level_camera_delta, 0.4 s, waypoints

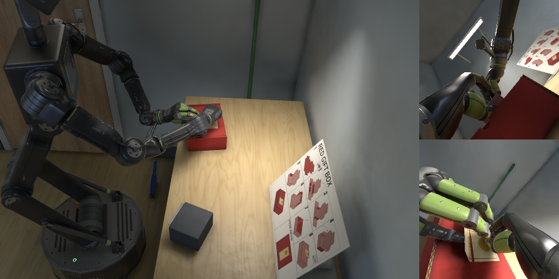R 25 1021 1261, 17 88 45, 33 -48 81, 0, tips 15 48 121, 24 52 126, 4 48 123, -10 42 59, -22 41 53. L -47 1003 1240, 97 25 -3, -23 91 34, 39, tips 14 -29 125, 22 -83 125, 5 -83 124, -10 -40 66, -21 -39 60. Base. Camera 1888, 1 67 74, 100 -2 0

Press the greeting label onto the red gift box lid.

R500507497499500501501t504519490i497486494m502489494r499501499l500501499 L500502503500498505506t498505501i500499500m500499500r500500500l500500500 B500500500
